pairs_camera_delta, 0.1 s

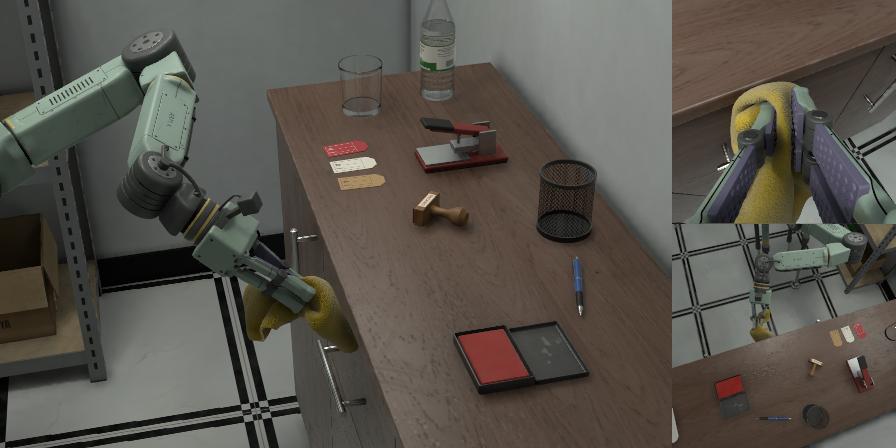R -50 90 1523, 81 58 13, -24 52 -82, 11. Camera 1726, -4 -85 -53

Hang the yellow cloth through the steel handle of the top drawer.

position x=+8 y=+1 z=+9 rotation rx=+0.0 ry=+7.3 rz=+2.8 grip=-5
